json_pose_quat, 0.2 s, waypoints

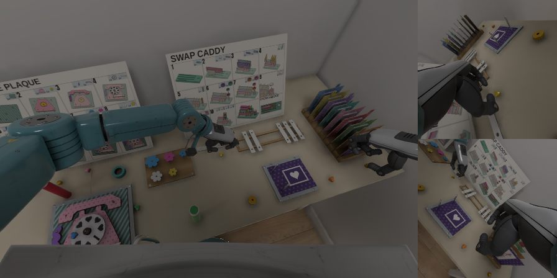R 339 -391 953, 0 1 -100, 87 50 0, 16, tips 17 25 107, 17 68 108, 6 44 74. L 449 -44 816, 0 0 -100, -20 98 0, 13, tips 17 -27 106, 17 -67 108, 6 -43 74. Base. Head 0 57. Camera 125 0 1388, 54 0 -84, 0 -100 0
{"right": {"position": [0.339, -0.391, 0.953], "rotation": [0.002, -0.500, -0.866, -0.003], "gripper": 0.016, "thumb": [0.017, 0.025, 0.107], "index": [0.017, 0.068, 0.108], "middle": [0.006, 0.044, 0.074]}, "left": {"position": [0.449, -0.044, 0.816], "rotation": [0.001, -0.100, 0.995, -0.002], "gripper": 0.013, "thumb": [0.017, -0.027, 0.106], "index": [0.017, -0.067, 0.108], "middle": [0.006, -0.043, 0.074]}, "base": [0.000, 0.000, 0.000], "head": [0.000, 0.999]}

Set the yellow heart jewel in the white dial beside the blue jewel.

{"right": {"thumb": [0.017, 0.026, 0.107], "index": [0.017, 0.069, 0.107]}, "left": {"position": [0.450, -0.047, 0.804], "rotation": [0.002, -0.106, 0.994, -0.002]}}
